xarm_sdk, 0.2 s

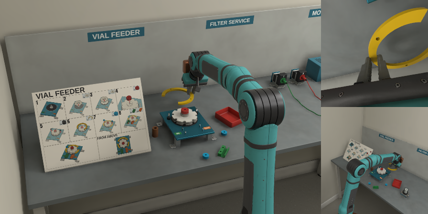R 664 -476 74, 33 -26 -91, 62 79 0, 15. Camera -206 934 1012, 51 -68 -53, -79 -61 2
arm.set_servo_cartesian([664.3, -476.2, 74.0, -179.8, 24.6, 142.1])
arm.set_gripper_position(114)

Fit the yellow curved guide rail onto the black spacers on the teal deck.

arm.set_servo_cartesian([649.9, -440.7, 109.3, -180.3, 25.2, 163.2])
arm.set_gripper_position(0)
